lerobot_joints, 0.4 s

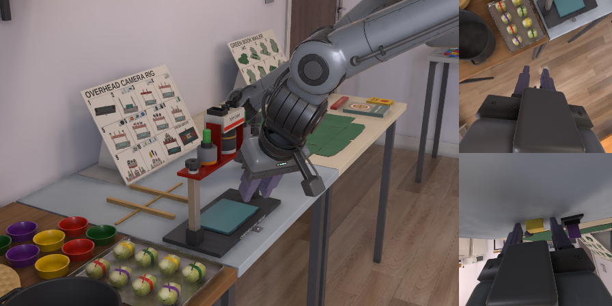R joints 41 11 -38 23 -36 -85 -10, 475 -381 799, -33 -58 -74, 87 -50 0, 58. L joints 39 100 -67 116 -35 16 55, 376 422 1076, 33 -46 -83, -81 -58 0, 25. Torso joints 577. Base. Camera 266 1311 1480, 16 -92 -35, -99 -17 0
{"right_j1.pos": 40.5, "right_j2.pos": 11.4, "right_j3.pos": -37.8, "right_j4.pos": 22.9, "right_j5.pos": -35.7, "right_j6.pos": -84.5, "right_j7.pos": -9.8, "right_grip.pos": 61, "left_j1.pos": 39.4, "left_j2.pos": 100.2, "left_j3.pos": -67.0, "left_j4.pos": 116.3, "left_j5.pos": -34.6, "left_j6.pos": 16.1, "left_j7.pos": 55.2, "left_grip.pos": 27, "t1.pos": 577.3, "forward.pos": 0.0, "left.pos": 0.0, "turn_left.pos": 0.0}

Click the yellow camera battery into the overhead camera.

{"right_j1.pos": 40.3, "right_j2.pos": 11.5, "right_j3.pos": -37.7, "right_j4.pos": 23.4, "right_j5.pos": -36.1, "right_j6.pos": -84.8, "right_j7.pos": -9.4, "right_grip.pos": 23, "left_j1.pos": 39.4, "left_j2.pos": 100.2, "left_j3.pos": -67.0, "left_j4.pos": 116.2, "left_j5.pos": -34.6, "left_j6.pos": 16.2, "left_j7.pos": 55.2, "left_grip.pos": 27, "t1.pos": 577.3, "forward.pos": 0.1, "left.pos": -0.3, "turn_left.pos": 0.0}
